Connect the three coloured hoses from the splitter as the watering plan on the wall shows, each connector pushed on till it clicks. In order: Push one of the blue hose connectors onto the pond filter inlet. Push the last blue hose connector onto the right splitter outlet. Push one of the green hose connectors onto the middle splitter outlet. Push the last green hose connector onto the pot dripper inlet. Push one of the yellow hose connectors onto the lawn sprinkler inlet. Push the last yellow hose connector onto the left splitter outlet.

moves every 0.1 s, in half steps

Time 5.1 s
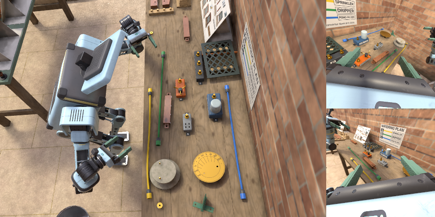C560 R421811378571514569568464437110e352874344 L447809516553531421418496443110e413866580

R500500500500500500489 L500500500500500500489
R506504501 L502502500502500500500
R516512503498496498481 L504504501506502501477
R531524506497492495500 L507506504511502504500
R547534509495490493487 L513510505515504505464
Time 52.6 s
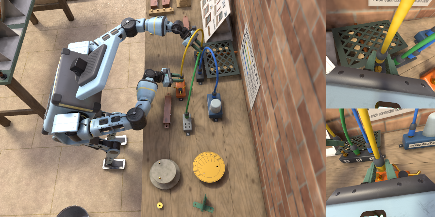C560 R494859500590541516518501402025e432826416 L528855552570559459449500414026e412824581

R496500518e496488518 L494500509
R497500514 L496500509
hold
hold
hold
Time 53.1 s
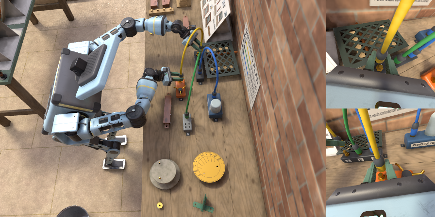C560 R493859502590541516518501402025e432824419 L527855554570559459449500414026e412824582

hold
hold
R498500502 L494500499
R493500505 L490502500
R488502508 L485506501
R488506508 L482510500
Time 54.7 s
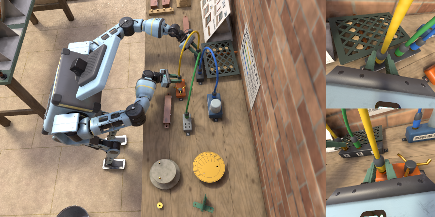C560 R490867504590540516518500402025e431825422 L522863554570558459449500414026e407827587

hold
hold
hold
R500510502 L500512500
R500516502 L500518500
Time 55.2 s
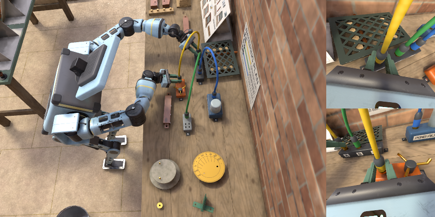C560 R490867504590540516518500402025e431825422 L522863554570558459449500414026e407828587

R500524502 L500528500
R500534502 L498538500
R500538502 L498544500e505510497
R500540502 L500548500e503506495
R500528502 L498538500
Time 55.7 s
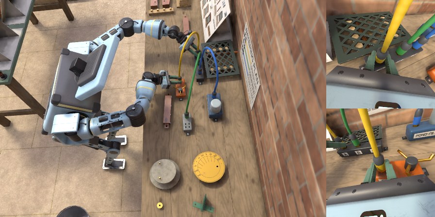C560 R490870504591538516517501402025e431828422 L522866554572556459449501414026e407829587

hold
hold
hold
R500526502 L500530500
R500518502 L500522500
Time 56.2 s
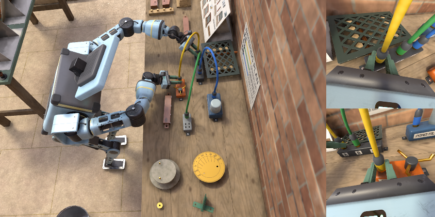C560 R490870504591538516517501402025e431828423 L522866554572556459450501414026e407829587

R500510502 L500512500
R500500502 L498502500
R500492502 L500492500
R500490502 L500490500
hold
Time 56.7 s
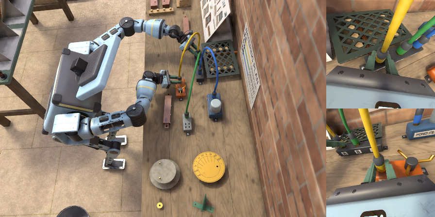C560 R490870504589542516517500402025e431827422 L522866554569559459449500414026e408828587

R500490502500498498500
hold
L500492500
R500498502500500498500 L500498500
R500504502500500500515 L500504500500500500515
L500504500500500500514
R498500500 L498504502
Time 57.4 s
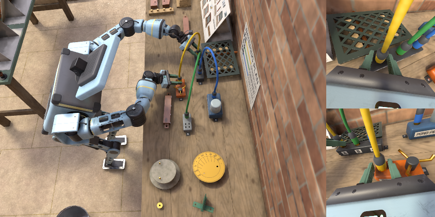C560 R490870505589542516518500402039e431827422 L522866554569559459449500414040e408828587

R493496496 L491498504
R483490494 L484490509
R467480493e502480490 L473476515
R453470493500500500504e502474490 L463462523500500500504
R443456491e501466486 L456446528
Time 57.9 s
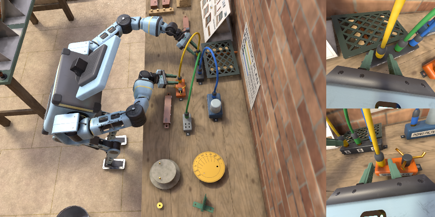C560 R483866503589542516518500402044e432824420 L517861557570559459449501414044e402825592

R439446490 L454434527
R443440491 L456428526
R451442492 L463432523
R467452493 L474446517
R478470496 L484466511
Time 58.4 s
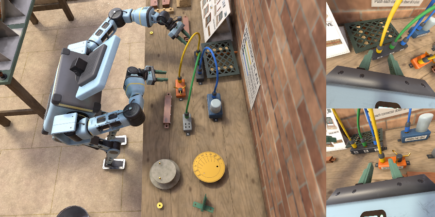C560 R469851501589542516518500402043e431815417 L506843563570559459449500414044e392818599

R490486498 L493484503
L498496502
hold
hold
hold
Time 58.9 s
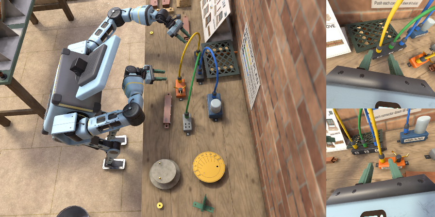C560 R468849500589542516518500402043e431813417 L505841564569559459449500414044e391818600

R500500500
hold
hold
hold
hold
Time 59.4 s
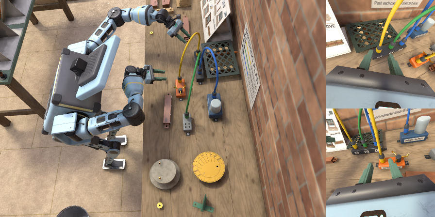C560 R468849500589542516518500402043e431813417 L505841564569559459449500414044e391818600

done
